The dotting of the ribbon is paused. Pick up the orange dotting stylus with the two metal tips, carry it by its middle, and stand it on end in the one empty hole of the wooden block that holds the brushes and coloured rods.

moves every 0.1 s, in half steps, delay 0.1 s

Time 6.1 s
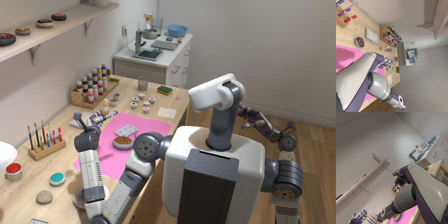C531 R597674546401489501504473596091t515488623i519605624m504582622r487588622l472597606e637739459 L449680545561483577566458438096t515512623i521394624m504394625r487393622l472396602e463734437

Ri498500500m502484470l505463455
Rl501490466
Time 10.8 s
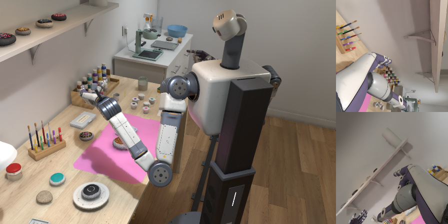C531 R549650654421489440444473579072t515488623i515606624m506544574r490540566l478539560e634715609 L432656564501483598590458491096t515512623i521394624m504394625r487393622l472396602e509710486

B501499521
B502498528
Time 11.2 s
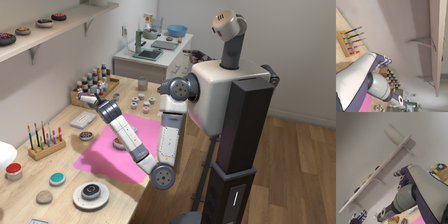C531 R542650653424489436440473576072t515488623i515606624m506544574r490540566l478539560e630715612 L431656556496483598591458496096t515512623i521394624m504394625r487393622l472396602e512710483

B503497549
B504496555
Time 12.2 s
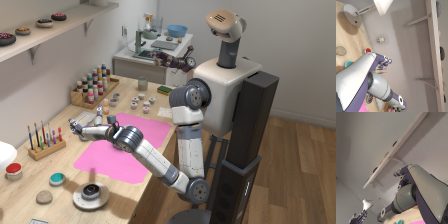C531 R497649632459489409413473542072t515488623i515606624m506544574r490540566l478539560e593715633 L438656496454483587583458536096t515512623i521394624m504394625r487393622l472396602e543710466

B503492587
B503491590
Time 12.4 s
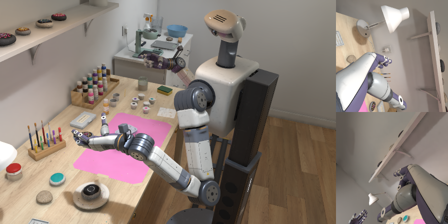C531 R487650623471489405409473531072t515488623i515606624m506544574r490540566l478539560e583715636 L446656481443483581578458546096t515512623i521394624m504394625r487393622l472396602e554710464

B502491589
B502490589
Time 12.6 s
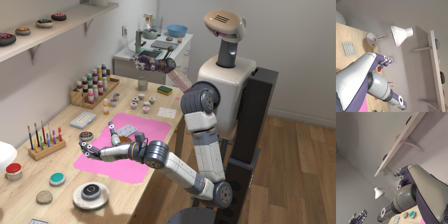C531 R478650612483489402406473519072t515488623i515606624m506544574r490540566l478539560e571715638 L456656466434483573572458556096t515512623i521394624m504394625r487393622l472396602e565710463

B501491589
B500491586
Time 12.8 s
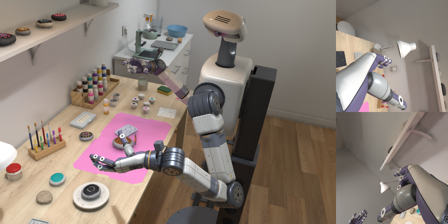C531 R471650600496489401404473507072t515488623i515606624m506544574r490540566l478539560e560715638 L467656452425483563564458564096t515512623i521394624m504394625r487393622l472396602e576710463

B500492585
B499492582
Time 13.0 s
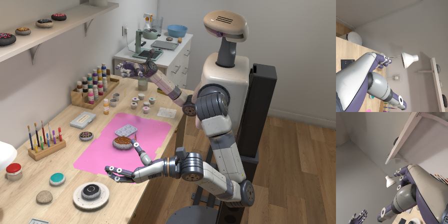C531 R466650588509489401404473495072t515488623i515606624m506544574r490540566l478539560e549715636 L481656441417483554555458572096t515512623i521394624m504394625r487393622l472396602e587710465

B499492578
B499492574
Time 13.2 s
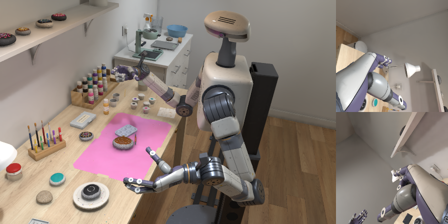C531 R463650575520489403405473483072t515488623i515606624m506544574r490540566l478539560e540715633 L495656431412483543546458578096t515512623i521394624m504394625r487393622l472396602e598710468

B498494569
B498495565
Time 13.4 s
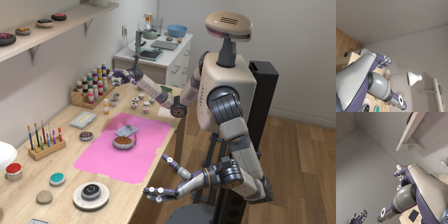C531 R461649564531489405408473473072t515488623i515606624m506544574r490540566l478539560e531715630 L508656424407483534538458582096t515512623i521394624m504394625r487393622l472396602e607710472

B498495560
B498495555
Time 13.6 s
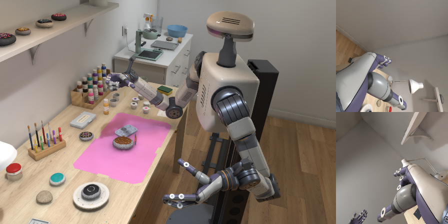C531 R461650554539489409411473465072t515488623i515606624m506544574r490540566l478539560e525715626 L521656419405483525530458586096t515512623i521394624m504394625r487393622l472396602e615710476

B498496549
B498497542
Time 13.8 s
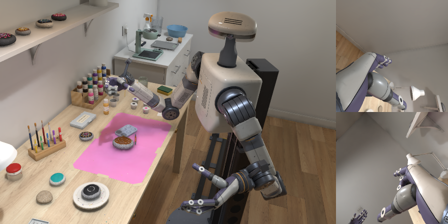C531 R462650545547489412414473458072t515488623i515606624m506544574r490540566l478539560e519715622 L533656415403483517523458588096t515512623i521394624m504394625r487393622l472396602e621710480

B499498534
B499498527
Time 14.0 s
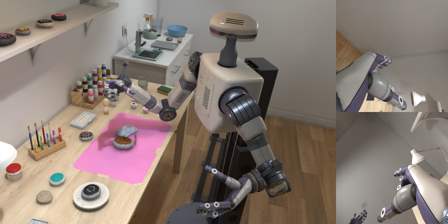C531 R463650538552489415416473452072t515488623i515606624m506544574r490540566l478539560e515715619 L542656413402483511517458589096t515512623i521394624m504394625r487393622l472396602e626710483

B499499521
B499499513
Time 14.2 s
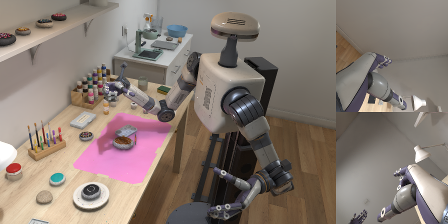C531 R464650533556489418419473449072t515488623i515606624m506544574r490540566l478539560e513715616 L548656412402483507513458590096t515512623i521394624m504394625r487393622l472396602e629710485

B500500506
hold
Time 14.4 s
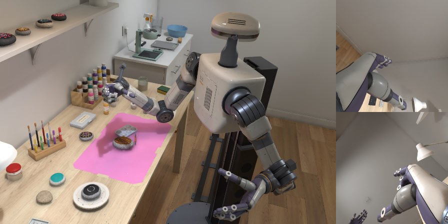C531 R464650531557489419420473447072t515488623i515606624m506544574r490540566l478539560e512715615 L551656411402483504512458590096t515512623i521394624m504394625r487393622l472396602e631710486

hold
hold
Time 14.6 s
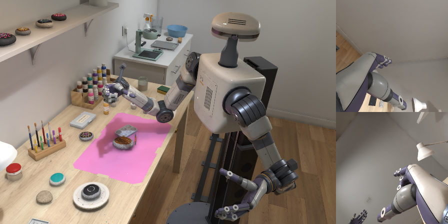C531 R464649531557489419420473447072t515488623i515606624m506544574r490540566l478539560e512715615 L552656411402483504511458590096t515512623i521394624m504394625r487393622l472396602e631710486

hold
R501506501503496494500t500504501i500496501
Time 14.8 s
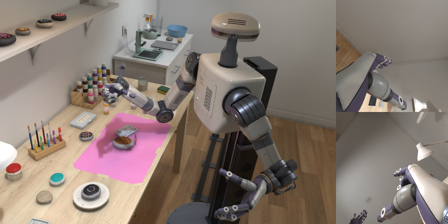C531 R464650531557489419420473447072t515488623i515606624m506544574r490540566l478539560e512715615 L551656411402483504511458590096t515512623i521394624m504394625r487393622l472396602e631710486

R502516504505492486500t500512501i500489501
R502524507511490477500t500512501i500487501
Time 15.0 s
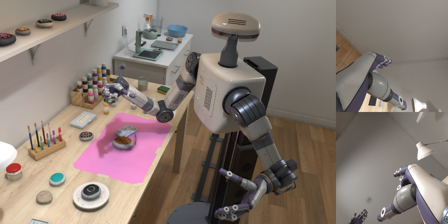C531 R465650531558488420420475445068t515490624i515602625m506544574r490540566l478539560e512715615 L552656411402482504511458590096t515512623i521394624m504394625r487393622l472396602e631710486

R502530510513488471500t500511499i500487495
R503534511515486470500t500510493i500487487
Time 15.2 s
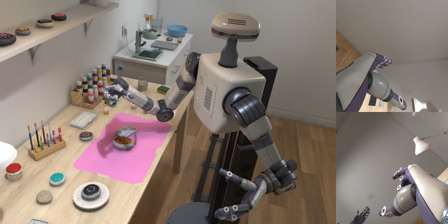C531 R465653532560486421420484442053t515500624i515592625m506544574r490540566l478539560e512715617 L551656411402483504511458590096t515512623i521394624m504394625r487393622l472396602e631710486

R503538511516484466500t500512486i501488484
R502538513516486466500t501511484i501490488
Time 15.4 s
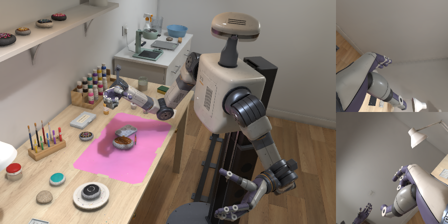C531 R465656533562483423422495438041t515507620i516582616m506544574r490540566l478539560e512714620 L552656411402482504511458590096t515512623i521394624m504394625r487393622l472396602e631710486

R502538513519486465500t501511489i501490495
R503538514519488465500t501512495i501490499
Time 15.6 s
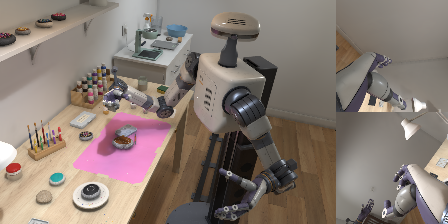C531 R465659534564480425425508434030t516515609i516576608m506544574r490540566l478539560e512713623 L551656411402483504511458590096t515512623i521394624m504394625r487393622l472396602e631710486

R503536514519488465500i501489500
R503538514519490463500t501509499i501495500
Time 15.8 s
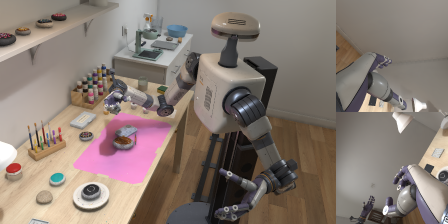C531 R466663536564477427430520432019t517522607i517569608m506544574r490540566l478539560e512712626 L551656411402483504511458590096t515512623i521394624m504394625r487393622l472396602e631710486

R503538514520490464500t501506500i501496500
R505538515520492464500t500505500i500498500
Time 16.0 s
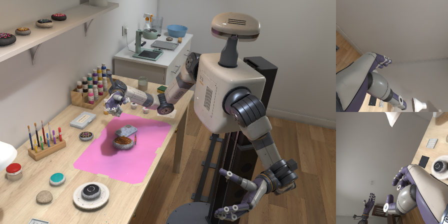C531 R466666537563474427435533431012t517527607i518565608m506544574r490540566l478539560e512711630 L551656411402483504511458590096t515512623i521394624m504394625r487393622l472396602e631710486

R503536517520492464500t499496500i500496499l501500499
R502536518520492464500t500503497i501491496m500500497r500500497l501500498
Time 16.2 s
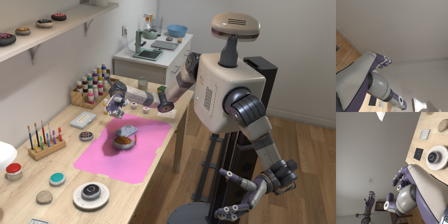C531 R467670539562471427442545432009t517530607i518564608m506544574r490540566l478539560e512710633 L551656411402483504511458590096t515512623i521394624m504394625r487393622l472396602e631710486

R502536518520492464500t500501499i500499499m501500500r500500499l501500500
R503536517522494465500t501506498i501496498m500500499r500500499l500500499
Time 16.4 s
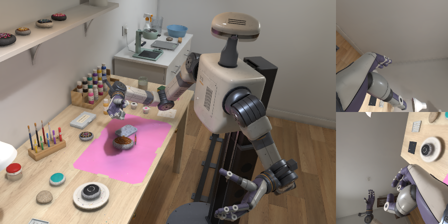C531 R467673540560468427450556434007t517530605i519559606m506544573r490540565l479539559e513709636 L552656411402482504511458590096t515512623i521394624m504394625r487393622l472396602e631710486

R505536518522496465500t500500501i499504502m500500502r500500501l500500501
R503536520522496465500r500500501e504488525
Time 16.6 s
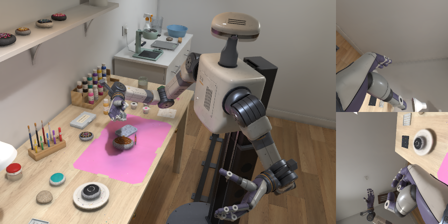C531 R467677542558466426458566438004t517532605i519559606m506544573r490540565l479539559e512707639 L551656411402483504511458590096t515512623i521394624m504394625r487393622l472396602e631710486

R503536520522498465500
R502536521522498465500
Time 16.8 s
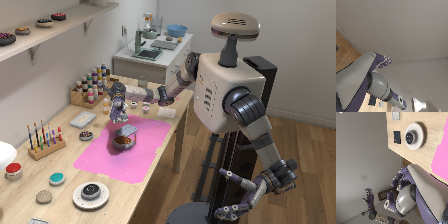C531 R467680544555465424467575442007t517531606i518562607m506544574r490540566l479539559e513706642 L552656411402482504511458590096t515512623i521394624m504394625r487393622l472396602e631710486

R505534521522498465500
R504534523523498464500
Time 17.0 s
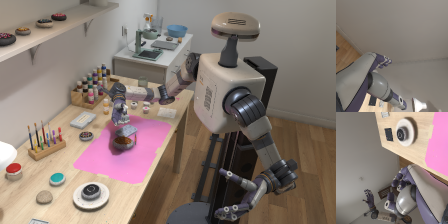C531 R467684546551464422477582448007t517531606i518562608m506544574r490540566l479539560e513705644 L551656411402483504511458590096t515512623i521394624m504394625r487393622l472396602e631710486

R504534523524500465500
R504534523523500467500
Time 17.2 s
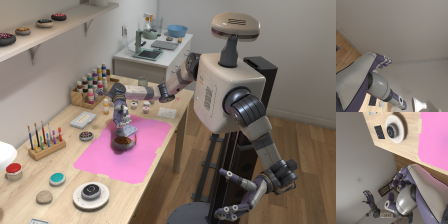C531 R468687548547464419487588454007t517531606i518562608m506544574r490540566l479539560e513703647 L551656411402483504511458590096t515512623i521394624m504394625r487393622l472396602e631710486

R505534524523502467500
R504532525523502467500
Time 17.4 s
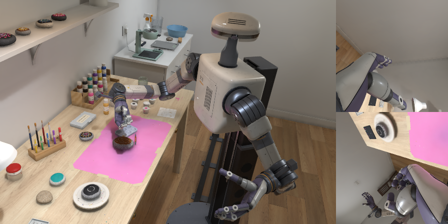C531 R468690550542466416497592461007t517531606i518563608m506544574r490540566l479539560e513701650 L551656411402482504511458590096t515512623i521394624m504394625r487393622l472396602e631710486

R505532527526502467500
R506532525526502467500
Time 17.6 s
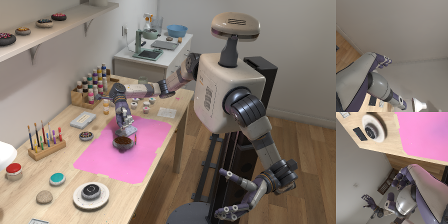C531 R468693552538468413507595468007t517531606i518563608m506544574r490540566l479539560e513699652 L551656411402482504511458590096t515512623i521394624m504394625r487393622l472396602e631710486

R505532527526504467500
R505532527526504467500
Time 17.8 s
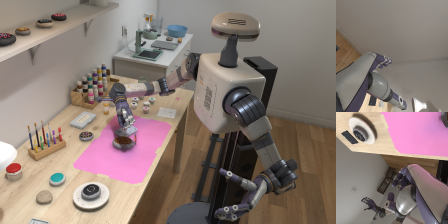C531 R469697554534472410518596476007t517531606i518563608m506544574r490540566l479539560e513697655 L551656411402483504511458590096t515512623i521394624m504394625r487393622l472396602e631710486

R505530527524506468500
R507530528524506468500
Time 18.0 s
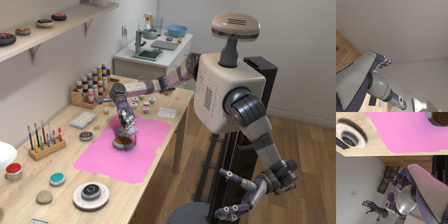C531 R469700557529476408528595484007t517531606i518563608m506544574r490540566l479539560e513695657 L552656411402482504511458590096t515512623i521394624m504394625r487393622l472396602e631710486

R505530530527506468500
R505530530527506468500
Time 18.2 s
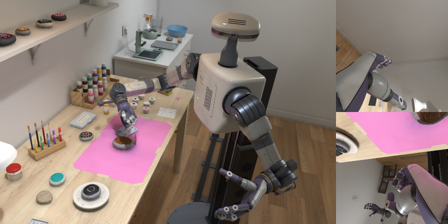C531 R469703560525480405538592491007t517531606i518563608m506544574r490540566l479539560e513693659 L551656411402482504511458590096t515512623i521394624m504394625r487393622l472396602e631710486

R505528530526506469500
R507530531526508469500
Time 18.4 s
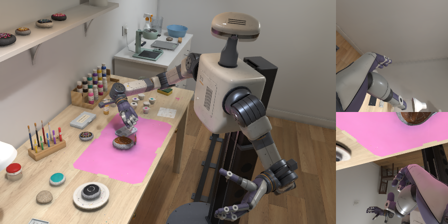C531 R469706562521487403548588498007t517531606i518563608m506544574r490540566l479539560e513691661 L551656411402482504511458590096t515512623i521394624m504394625r487393622l472396602e631710486

R508530532526508469500
R507528534529508469500
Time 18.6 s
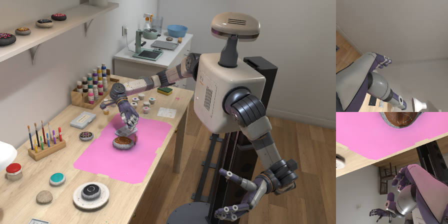C531 R470709565517493402556583504007t517531606i518563608m506544574r490540566l479539560e513688663 L551656411402483504511458590096t515512623i521394624m504394625r487393622l472396602e631710486

R507528534529508469500
R505528532527508471500
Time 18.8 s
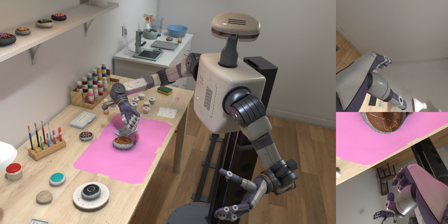C531 R471712569514501401565576510007t517531606i518563608m506544574r490540566l479539560e512686664 L552656411402482504511458590096t515512623i521394624m504394625r487393622l472396602e631710486

R508528532527510471500
R510528534527510471500
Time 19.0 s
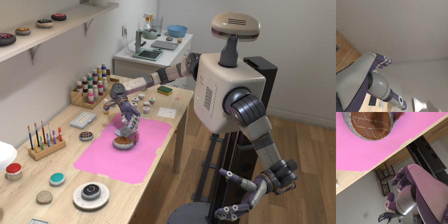C531 R471715572512508401572568514007t517531606i518563608m506544574r490540566l479539560e512684665 L551656411402483504511458590096t515512623i521394624m504394625r487393622l472396602e631710486

R508528535529510472500
R508530535529510472500
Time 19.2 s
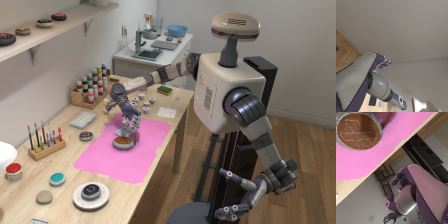C531 R472718575509517402579559517007t517531606i518563608m506544574r490540566l479539560e512683667 L551656411402482504511458590096t515512623i521394624m504394625r487393622l472396602e631710486

R508530535529512472500
R508530535529512472500
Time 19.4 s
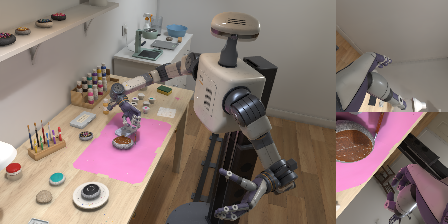C531 R473721579508525404585549520007t517531606i518563608m506544574r490540566l479539560e512681668 L552656411402483504511458590096t515512623i521394624m504394625r487393622l472396602e631710486

R508530535529512472500
R508530538530512474500
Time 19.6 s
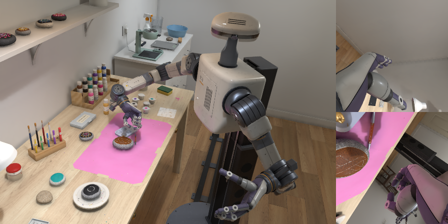C531 R473724582507533406590539520007t517531606i518563608m506544574r490540566l479539560e512680668 L551656411402483504511458590096t515512623i521394624m504394625r487393622l472396602e631710486

R508532538530512474500
R508534538530512474500
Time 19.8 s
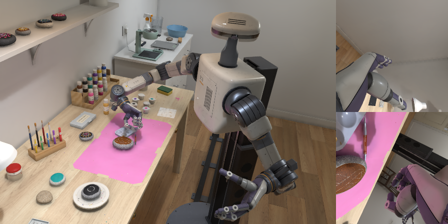C531 R474728586506542410594529520007t517531606i518563608m506544574r490540566l479539560e511679669 L551656411402483504511458590096t515512623i521394624m504394625r487393622l472396602e631710486

R510536536530512474500
R510536536530512474500
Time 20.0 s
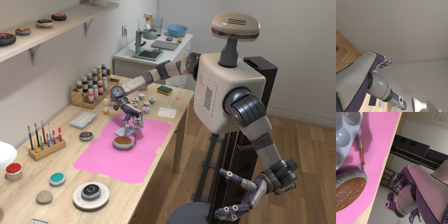C531 R475731590507550414597518519007t517531606i518563608m506544574r490540566l479539560e511678669 L552656411402483504511458590096t515512623i521394624m504394625r487393622l472396602e631710486

R510538536529512475500
R510538534528512476500
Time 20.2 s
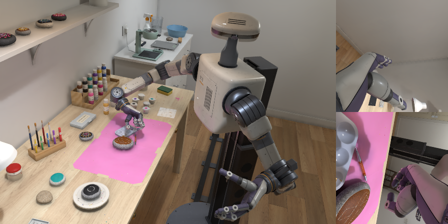C531 R476735593508558419598508516007t517531606i518563608m506544574r490540566l479539560e511678669 L551656411402483504511458590096t515512623i521394624m504394625r487393622l472396602e631710486

R508538529526510481500
R506534525521508484500
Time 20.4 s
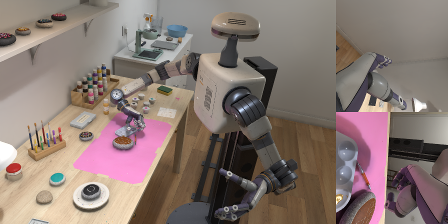C531 R477739597510564424599499512007t517531606i518563608m506544574r490540566l479539560e511678669 L551656411402483504511458590096t515512623i521394624m504394625r487393622l472396602e631710486

R505530518517506488500
R503518511508504494500
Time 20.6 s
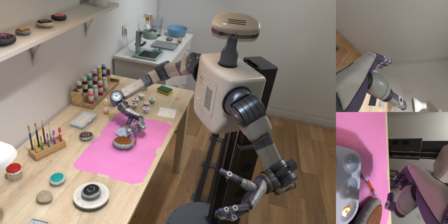C531 R478743599511569428599493510007t517531606i518563608m506544574r490540566l479539560e510679668 L551656411402483504511458590096t515512623i521394624m504394625r487393622l472396602e631710486

hold
hold
